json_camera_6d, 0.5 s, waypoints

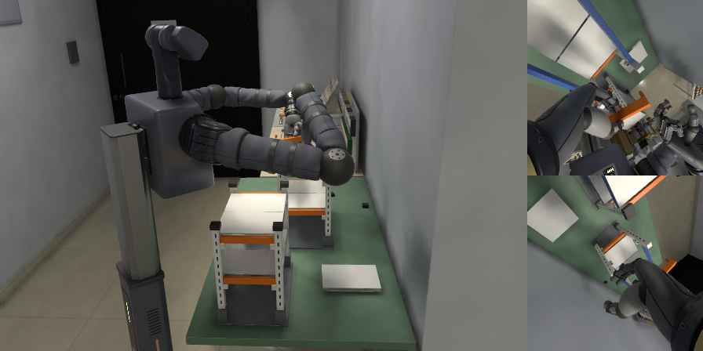R 214 -104 1549, 80 31 52, -58 62 52, 40, tips 15 19 124, 24 74 125, 6 74 126, -10 40 66, -21 39 60. L 118 -131 1704, -14 35 -93, -17 -93 -32, 15, tips 14 -31 124, 24 -61 125, 6 -61 125, -10 -43 56, -22 -42 51. Base. Camera 903, -4 -93 -36
{"right": {"position": [0.214, -0.104, 1.549], "rotation": [0.158, 0.716, -0.680, -0.583, 0.624, 0.521], "gripper": 0.040, "thumb": [0.015, 0.019, 0.124], "index": [0.024, 0.074, 0.125], "middle": [0.006, 0.074, 0.126], "ring": [-0.010, 0.040, 0.066], "little": [-0.021, 0.039, 0.060]}, "left": {"position": [0.118, -0.131, 1.704], "rotation": [0.975, -0.114, -0.192, -0.173, -0.931, -0.321], "gripper": 0.015, "thumb": [0.014, -0.031, 0.124], "index": [0.024, -0.061, 0.125], "middle": [0.006, -0.061, 0.125], "ring": [-0.010, -0.043, 0.056], "little": [-0.022, -0.042, 0.051]}, "base": [0.000, 0.000, 0.000]}

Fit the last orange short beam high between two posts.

{"right": {"position": [0.214, -0.104, 1.550], "rotation": [0.159, 0.716, -0.680, -0.582, 0.624, 0.521], "gripper": 0.040, "thumb": [0.015, 0.020, 0.124], "index": [0.024, 0.074, 0.125], "middle": [0.006, 0.075, 0.126], "ring": [-0.010, 0.040, 0.065], "little": [-0.021, 0.039, 0.060]}, "left": {"position": [0.141, -0.078, 1.671], "rotation": [0.995, -0.008, -0.096, -0.042, -0.933, -0.356], "gripper": 0.001, "thumb": [0.016, -0.046, 0.119], "index": [0.023, -0.053, 0.122], "middle": [0.006, -0.054, 0.122], "ring": [-0.011, -0.043, 0.056], "little": [-0.022, -0.042, 0.051]}, "base": [0.000, 0.000, 0.000]}
